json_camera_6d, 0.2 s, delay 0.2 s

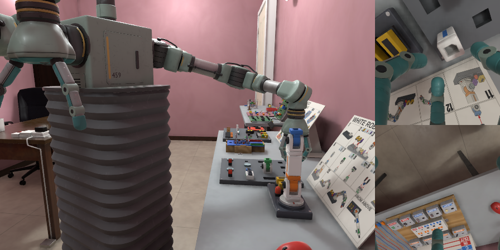R -231 -13 433, 1 98 19, 90 -9 43, 142, tips 0 -82 147, 71 41 147, -71 41 147. L 391 121 952, 1 98 18, 16 -18 97, 49, tips 0 52 146, 20 -12 147, -20 -11 146. Base. Camera 413, -2 -98 -18
{"right": {"position": [-0.231, -0.013, 0.433], "rotation": [-0.441, -0.162, 0.883, 0.897, -0.095, 0.431], "gripper": 0.142, "thumb": [0.000, -0.082, 0.147], "index": [0.071, 0.041, 0.147], "middle": [-0.071, 0.041, 0.147]}, "left": {"position": [0.391, 0.121, 0.952], "rotation": [-0.987, -0.024, 0.158, 0.159, -0.180, 0.971], "gripper": 0.049, "thumb": [0.000, 0.052, 0.146], "index": [0.020, -0.012, 0.147], "middle": [-0.020, -0.011, 0.146]}, "base": [0.000, 0.000, 0.000]}

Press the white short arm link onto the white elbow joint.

{"right": {"position": [-0.232, -0.013, 0.433], "rotation": [-0.441, -0.163, 0.883, 0.897, -0.095, 0.431], "gripper": 0.142, "thumb": [0.000, -0.082, 0.147], "index": [0.071, 0.041, 0.147], "middle": [-0.071, 0.041, 0.147]}, "left": {"position": [0.392, 0.140, 0.959], "rotation": [-0.987, -0.017, 0.159, 0.160, -0.184, 0.970], "gripper": 0.049, "thumb": [0.000, 0.052, 0.146], "index": [0.020, -0.012, 0.146], "middle": [-0.020, -0.011, 0.147]}, "base": [0.000, 0.000, 0.000]}
